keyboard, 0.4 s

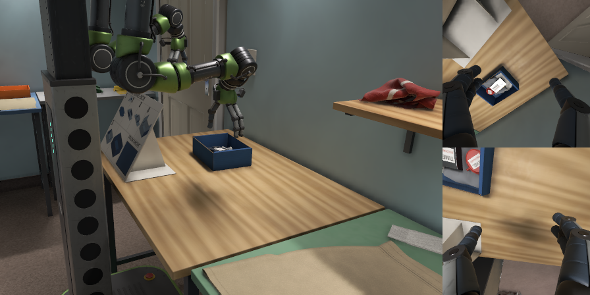R 18 338 1219, 0 100 0, 70 0 -72, 119, tips 0 -69 146, 12 67 147, -12 67 147. L -178 200 1633, 0 100 0, 33 0 94, 115, tips 0 67 146, 12 -65 147, -12 -65 147. Base. Camera 537, 1 32 95, 100 -3 0

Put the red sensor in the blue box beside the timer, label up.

R> a6 r8 s43 e8 z7 thumb 0 -4 0 index 0 5 0 middle 0 5 0 L> z11 thumb 0 7 0 index 0 -7 0 middle 0 -7 0
